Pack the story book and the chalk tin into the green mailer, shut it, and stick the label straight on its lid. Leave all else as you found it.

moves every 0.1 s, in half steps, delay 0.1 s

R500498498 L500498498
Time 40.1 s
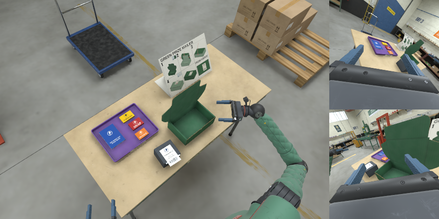C557 R586788434400507504504504600110e722862376 L437796311490507599594467512110e477877170

R500494498 L500496498
R502488498e500490502 L502488498e498492502
R502480498e498480502 L502480498e500482502
R502472496e498472500 L500472498e500472502
R500464496e498464502 L500464498e500466502
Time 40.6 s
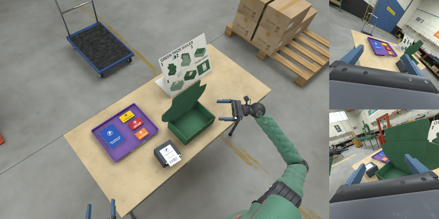C557 R586785434400507504504505600110e722860376 L437793311490507599594467512110e477875170

R500454498e498456504 L500456496e498458502
R500448498e500452508 L502450496e494454502
R502444498e500450510 L502446498e488452505
R502448498e500452508 L500448498e490454504
R500454498e498456504 L500454498e496458502
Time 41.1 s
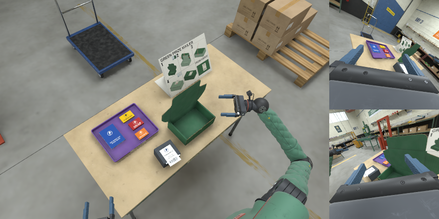C557 R586773434400507504504505600110e723848377 L437781311490507599594467512110e476864171

R500456498e498458502 L500456498e498458502
R500454498e498456502 L502456498e498458502
R502454498e500456504 L502456498e498458502
R502456498e500458502 L500458496e498460502
R500458498e498458502 L500458496e500460502
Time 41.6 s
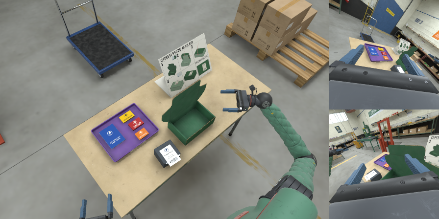C557 R586761434400507504504505600110e723836377 L437769311490507599594467512110e476852171

R500458496e498458502 L500456498e498458502
R500452496e498454504 L500452498e496454502
R502456498e498456502 L502456498e498456502
R502454498e498456504 L502456498e498458502
R502456498e498456504 L500458498e498458502
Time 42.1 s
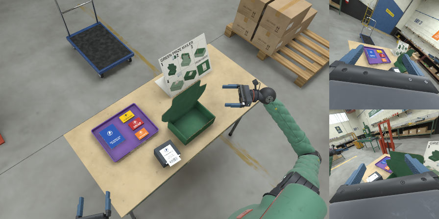C557 R586750434400507504504505600110e723825377 L437758311490507599594467512110e476841171

R500454496e500456504 L500456496e498458502
R500454496e498454504 L500454496e496456502
R500452498e498454504 L502452498e496456502
R502454498e498454504 L502454498e498456502
R502458498e498456502 L500458498e500458502
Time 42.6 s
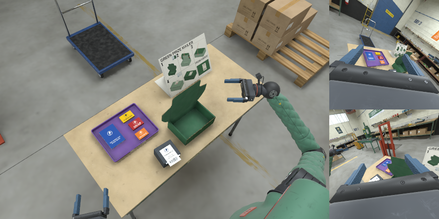C557 R586738434400507504504505600110e723814377 L437746311490507599594467512110e476829171

R502456496e498456502 L500456496e498458502
R500456496e498458504 L502458496e498460502
R500452498e498454506 L502454498e496458504
R500454498e498454504 L500454498e496456504
R502456498e498456502 L500456498e498456502
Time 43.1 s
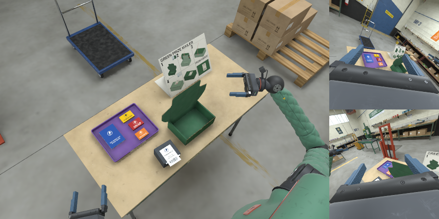C557 R586727434400507504504505600110e723802377 L437735311490507599594467512110e476818171

R502460496e498458500 L500460496e502458500
R502466496e498462496 L502468496e508462500
R500476496e498472498 L502476496e504474502
R500484498e498484504 L500484498e498486504
hold
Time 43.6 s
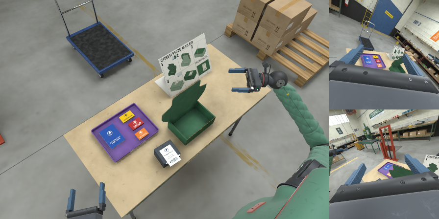C557 R586719434400507504504505600110e723793376 L437727311490507599594467512110e478808170

L500496498
hold
hold
hold
B497495500
B490484499
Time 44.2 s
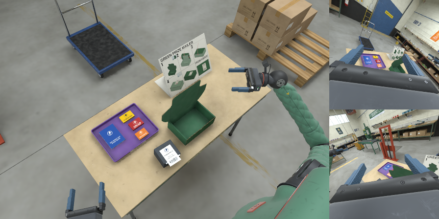C557 R586719434400507504504505600110e722792376 L437727311490507599594467512110e478807170

B483471499
B477461499
B473454499
B472451498
B474455498
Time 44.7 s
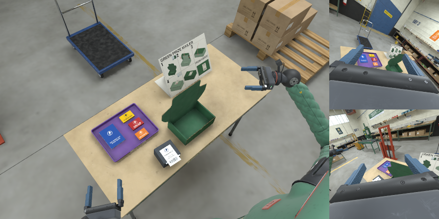C557 R606719437400507504504505600110e742793378 L456726314490507599594467512110e496807174

B477461499
B484472499
B492485499
hold
hold
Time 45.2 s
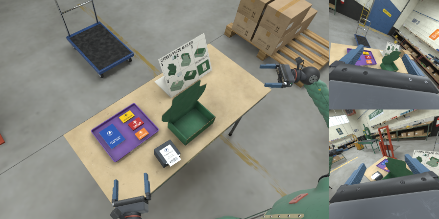C557 R627719442400507504505505600110e762791383 L476726319490507599594467512110e515808178

hold
hold
hold
hold
hold
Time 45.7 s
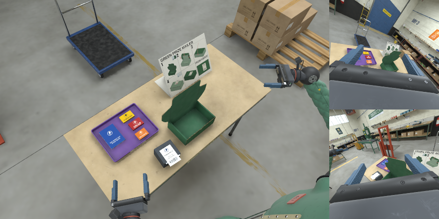C557 R626719441400507505505505600110e762792382 L476727319490507599594467511110e515807178

hold
hold
L489524523494496500500
L480548549488492501500
L473564565486492501500
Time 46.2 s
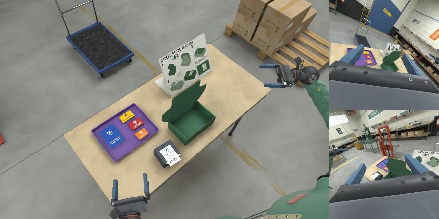C557 R626719441400507505505505600110e762792382 L475728321489509599594467513110e514807179

L471568569486490501500
L471568569484490501500
L471568567484490503500
L469570568484490503500
L471568567484490501500
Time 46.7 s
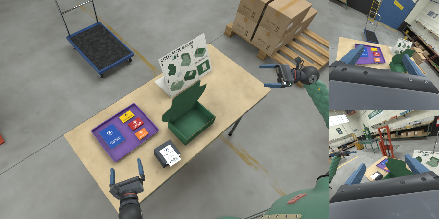C557 R626719442400507505505505600110e762792382 L467747340481522596592471525110e509810192

L471568567484488501500
L471570569484488501500
L471568567484490501500
L471568567484490501500
L471568567484490501500
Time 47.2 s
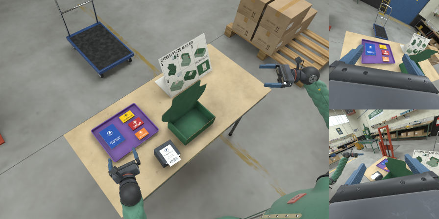C557 R626719442400507505505505600110e762792382 L459766360472535589590477538110e507815210

L471566567484490501500
L469568568484490503500
L471568565484490503500
L471568567484488501500
L469566568484488501500
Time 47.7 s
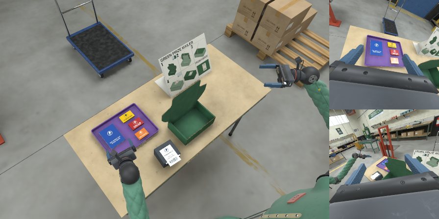C557 R626719442400507505505505600110e762792382 L451785379463548580586484549110e507818229

L471568567484490501500
L471568565484490501500
L471568563486490501500
L471566563486490501500e465466558
L471568563488492501500e416428534
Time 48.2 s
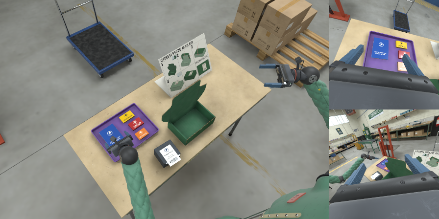C557 R626719442400507505505505600110e762792382 L443804398456558568581493558110e508818250

L465568558488492503500e403412531
L462572552490494500500e430428543
L462570550494496500500e459448554
L468564542e482468551
L475552529e496484544
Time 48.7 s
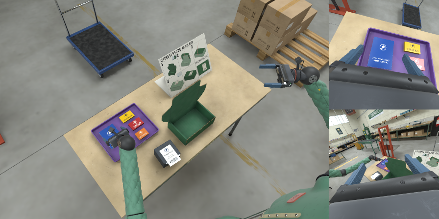C557 R626719441400507505505505600110e762792382 L434824415451564559577500564110e490801260

L485528513
L494508502
hold
hold
hold
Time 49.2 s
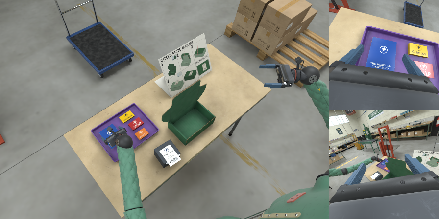C557 R626719441400507505505505600110e762792382 L430832419451564559577500564110e490799264

hold
L500496498
hold
L502494496
hold
hold
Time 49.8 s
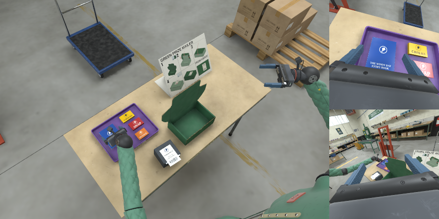C557 R626719442400507505505505600110e762792382 L430831419451564559577500564110e490799264

hold
L492520508e501494524
L487544517500498498500e502490538
L487554515e502490536
L490550508e501490528
L494540500e499490520
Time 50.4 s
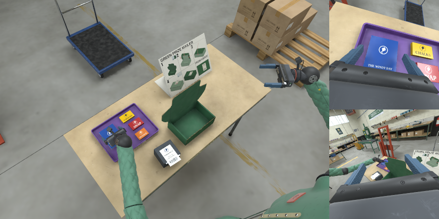C557 R626719442400507505505505600110e762792382 L428839422451565559576500564110e490798268

L498528498e497490516
L500516496e499494514
hold
hold
L500498498500500500484
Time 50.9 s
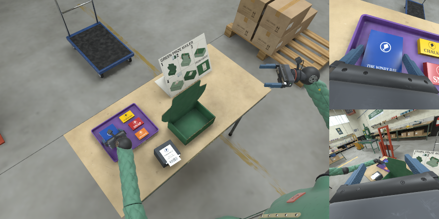C557 R626719441400507505505505600110e762792382 L428846423451564559576500564110e489796269

hold
hold
hold
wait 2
L504464494
L510430490500502500500
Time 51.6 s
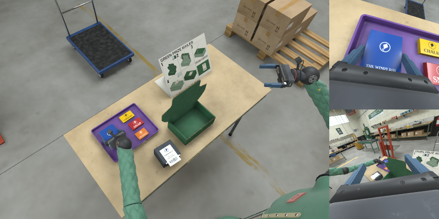C557 R626719441400507505505505600110e762792382 L428846423451564559576500564104e489796269

L517406485500504500500
L531406480502510500500
L551422474502520500500
L573446469502532500500e471478445
L583470468502536500500e473478443
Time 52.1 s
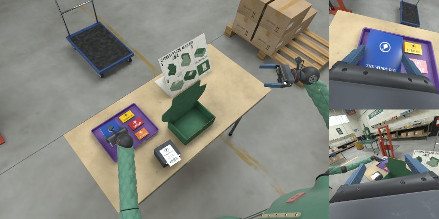C557 R626719441400507504505505600110e762792382 L435826419455564562581500558104e482792259

L585480468504538498500
L589486468504540498500
L587484468502538500500
L587484468502538500500
L588484466502540500500
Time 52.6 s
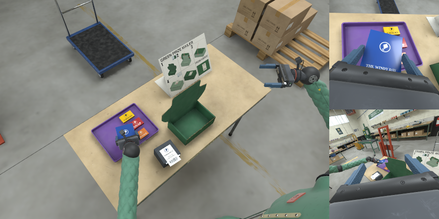C557 R626719441400507505505505600110e762792382 L457821411479563575596499528104e476787243

L586484464504538500500e474464467
L586482464504538498500e477462471
L584484464502538498500e479466477
L582484466502538500500e481468485
L583486470502536500500e484472491
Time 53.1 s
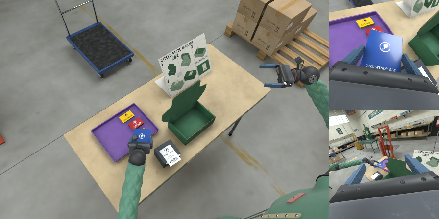C557 R626719441400507505505505600110e762792382 L480817402506561579600499494104e470778232

L583486476502534498500
L592490488502536500500
L596490503502538500500
L601494523500536500500
L598498537500532500500
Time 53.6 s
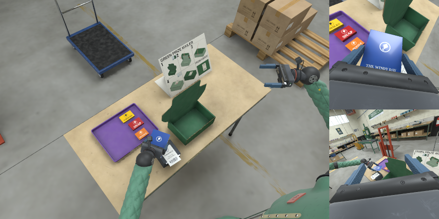C557 R626719441400507505505505600110e762792382 L504814398531560574592500461104e468774233

L593500552500528502500
L587504560498524502500
L577506566498520502500e523516605
L571504571498518502500e527512607
L569506571498516502500e533514607
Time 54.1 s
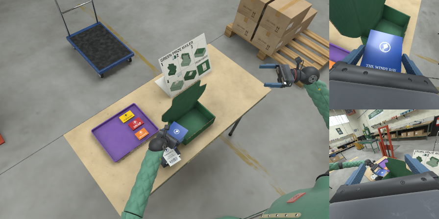C557 R626719442400507505505505600110e762792382 L528816413548561563580500440104e472778255

L571506571498516502500e537514606
L572508573498516502500e543512608
L570506573498516502500e547506606
L565504569498514502500
L557504559498512502500
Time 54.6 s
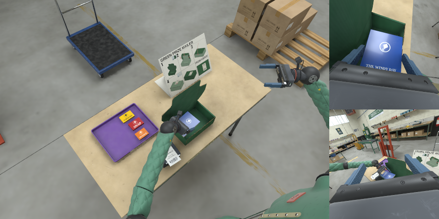C557 R626719442400507505505505600110e762792382 L547819433556564553569500428104e481781282

L534500532500508500500
hold
hold
hold
hold
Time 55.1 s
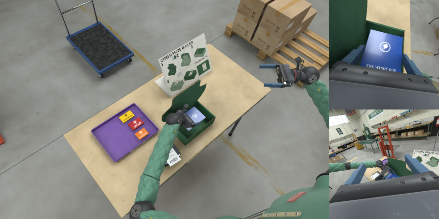C557 R626719441400507505505505600110e762792382 L555820442559564549565499424104e487781293

hold
L512520509
L525546519
L533562524
L531564527
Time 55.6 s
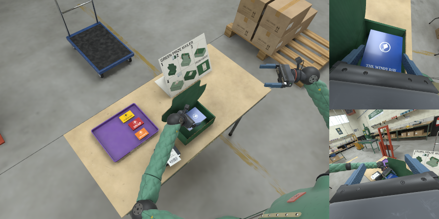C557 R626719442400507505505505600110e762792382 L558825444559564549565499424104e490783295

L527562523502498502500
L519552513
L510540506
L504534500
L500530498
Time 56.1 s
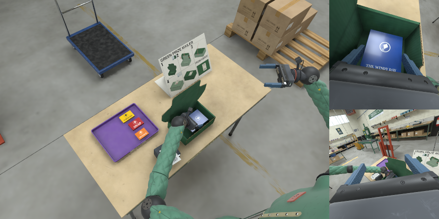C557 R626719442400507504505505600110e762792382 L564841450558564550565500424104e499790300

L500524498500500500510
L500512498
hold
L500498496
hold
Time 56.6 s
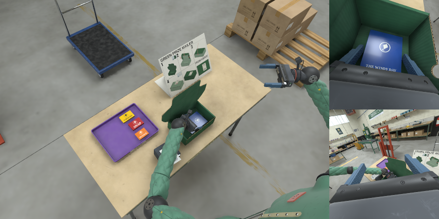C557 R626719441400507505505505600110e762792382 L564847450558564550565500424110e501792300

hold
hold
R490506504486500497493 L490464490
R480516511472502493486 L481430481
R475518513466502492500 L471404473
R475520513466502492489 L470402465500498500500
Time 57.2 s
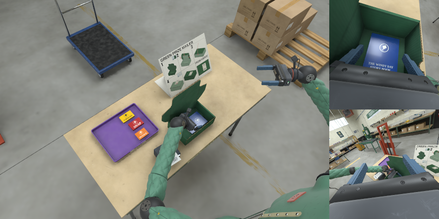C557 R623721444401511504506518598096e763789384 L561838447558564550565500424110e497789298

R475520513464502492500 L466402458502492498500
R475520513464502492493 L467416443504486498500
R475518513464502492500 L467436428508478496500
R475518513466502492493 L466454418510470494500
R475520515466502492500 L460476418510466494500
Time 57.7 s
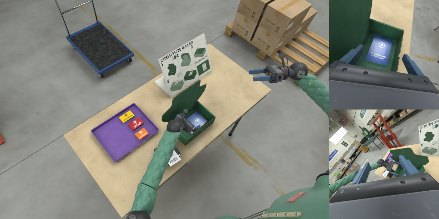C557 R616728448402519500510549586075e766778392 L552816433551561560575502434110e482782283

R475520515464502492493 L448486426508464494500
R475520515464502492500 L427494443506464494500
R475520515464502492494 L406498458504464496500
R475522515465502490500 L395500477502466498500
R475520513465502490494 L389500487502470498497
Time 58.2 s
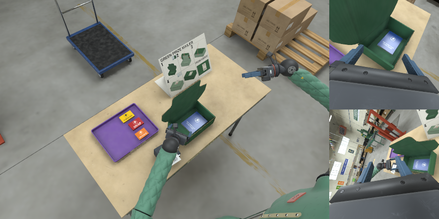C557 R609734453404526494516574565062e766768401 L533814417531556577593501462110e478787256

R477520513465504490500 L388500497500474500500
R477520513465504490495 L390502503498474500500e494494492
R475518515465504490500 L386502509498474500500
R475518515465504490495 L389506513498474500500
R475520513465506488500 L389508521496472500500
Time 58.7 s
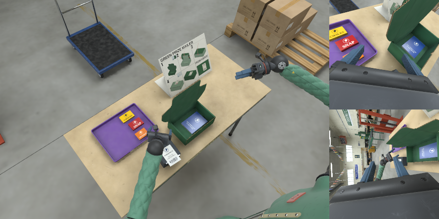C557 R602740458406532487526590536046e762760409 L502815418511556582599500486107e477787248

R475520513465506488497 L395510527496470500497
R475518513467506486500 L398512535496466500500e518514549
R475520513467506486496 L402518545496464500500e525520563
R475520515467506486500 L414520552496462500500e534524576
R475522515467508484500 L423522558496460500500
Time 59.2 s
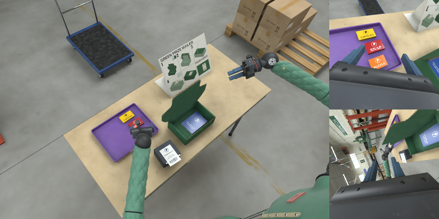C557 R595747463410539481538592505039e754758417 L475820428488560579599499516104e480790256

R475518515467508484500 L435524563496460500500
R475520513467508484496 L445526565496462500500
R477518511471506485500 L457524560496464500500
R480514511475506485500 L463522554496468500500e539492600
R482512509479506485500 L468520552496470500500e501444596
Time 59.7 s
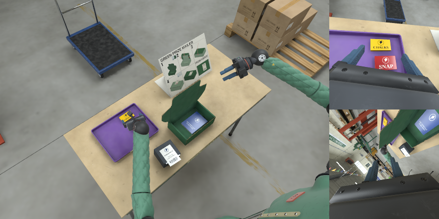C557 R588753467415545474551583476035e744760423 L459828445463563568588499548104e492796279

R484510507483506487500 L466516552496470500500e477408601
R488506505488504493500 L468512538498474500500e486420589
R496502500494502496500 L481504519e501456558
R500498496
hold
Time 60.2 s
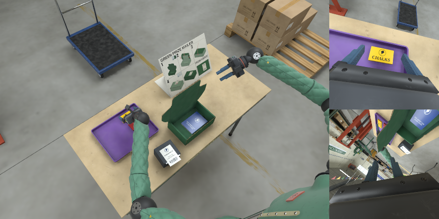C557 R585756470418549471556575465035e738760426 L451832455451564559577500564104e488781296

hold
hold
hold
R502496498
R502494496
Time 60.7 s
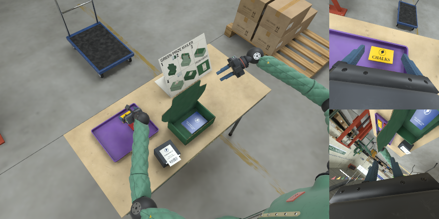C557 R585756470417549471556575465035e738760426 L452832455451564559577500564104e488780297

hold
hold
hold
L492520504
L485542513
L487552513
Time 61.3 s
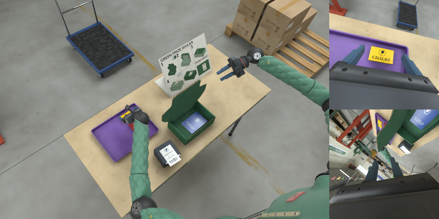C557 R585755469417549471556575465035e738759426 L451833456451564559577500564104e489781297

L490546508e528498543
L494540500e520494535
L498528498e518494531
L502514496e517498527
L502500498
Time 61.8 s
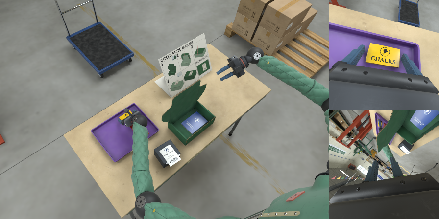C557 R585756469417549471556575465035e738760426 L448846458451564559577500564104e493781302

hold
L500496498500500498475
hold
hold
hold
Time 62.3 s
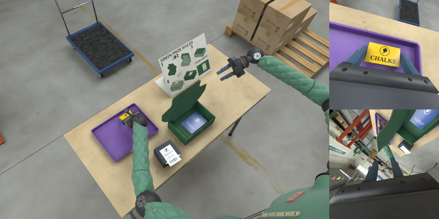C557 R585756469417549471556575465035e738759426 L448846458451565559577500564089e493781303

hold
hold
hold
L502498496
R500496496 L502498494
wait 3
R494502500494502496500 L504462494
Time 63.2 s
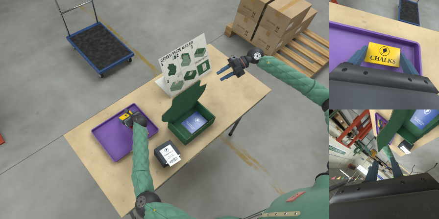C557 R585756469417549471556575465035e738759426 L449846458451565559577500564089e493781302

R488506505488504493500 L507426488
R484508507483504489500 L517400479502506500500
R484510507481506487500 L528404467502512500500
R482512507479506487500 L544424448502522500500e453480440
R482514509479506487500 L557450433502534500500e450482422
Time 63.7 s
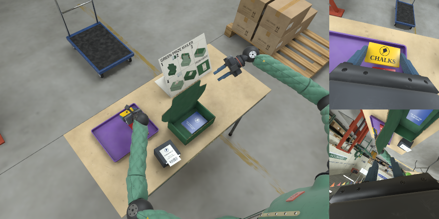C557 R582759472421551468561564453035e733760428 L453827453455564562580499560089e485778294

R480512509479506487500e447518515 L564470425502540500500e454486414
R482512511479506487500 L568480425504540500500e458484418
R482514509479506485500 L568484425504540500500
R482514509479506485500 L566484425502542498500
R482512509481506485500 L566484425502540498500
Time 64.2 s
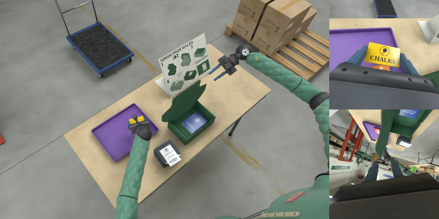C557 R577763475426554461565545438035e724762431 L471821433478562575596500528089e471773268

R482512509481506485500 L566482423502540500500e467458438
R484512509481506485500 L568482421502542500500e465446444
R484514509481504485500 L566482421502540498500e466438450
R482512509481504485500 L566486423502540498500e470440455
R482512509481504485500 L565486429502538500500e474440467
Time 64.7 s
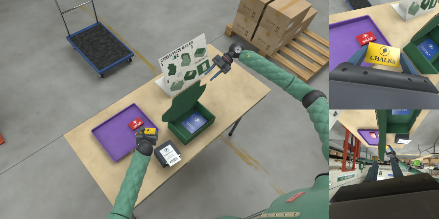C557 R572767478431556454567523429035e715762435 L489816413506561579600499492089e462761248

R482512509481506483500 L569486437502538500500e477440481
R484512509481506483500 L576488448502538498500e480444499
R486508507483504487500 L587490472502540498500
R488506505488502491500 L598494497500540500500
R494504502494502494500 L601498527498536502500
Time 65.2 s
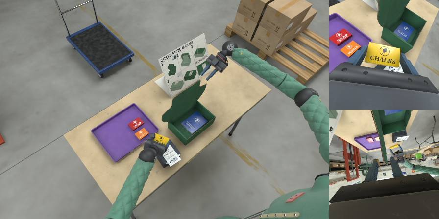C557 R568771481437557447565502424035e705761437 L508814401533560573591499459089e457748242

L600502549498532502500
L593504566498526502500e525524611
L581506570498520502500e531524613
L580506574498518502500e537526614
L576508574498518502500e543530612
